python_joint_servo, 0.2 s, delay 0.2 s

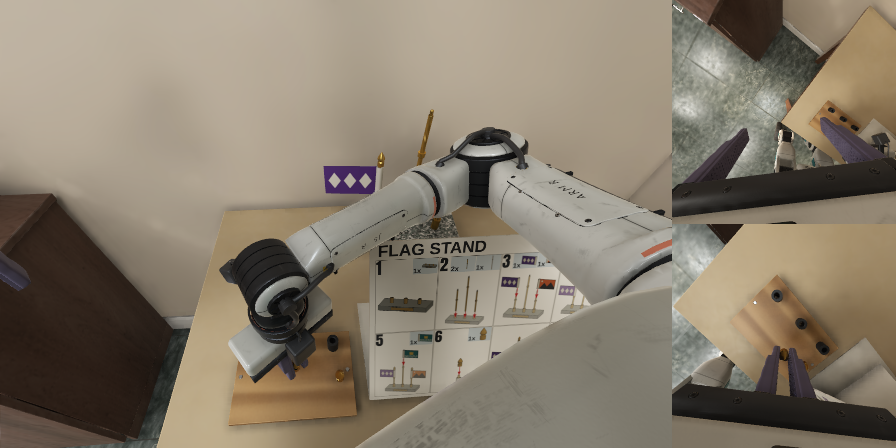R joints 75 26 -96 119 -109 86 80, 321 -57 94, 1 0 -100, 26 -96 0, 15. L joints 126 50 -102 109 -63 97 -102, 399 223 371, 1 -1 -100, 35 -94 1, 128. Torso joints 393. Base. Head -28 46. Camera 141 -38 603, 61 -33 -72, -47 -88 0
right.servo_j([1.304, 0.447, -1.674, 2.083, -1.895, 1.500, 1.395])
right.gripper.move(0.015)
left.servo_j([2.202, 0.871, -1.784, 1.897, -1.106, 1.698, -1.773])
left.gripper.move(0.128)
torso.move(0.393)
base.move(0.000, 0.000, 0.000)
head.move(-0.489, 0.804)

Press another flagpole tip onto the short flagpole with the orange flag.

right.servo_j([1.454, 0.613, -1.553, 2.090, -1.680, 1.577, 1.210])
right.gripper.move(0.000)
head.move(-0.487, 0.803)
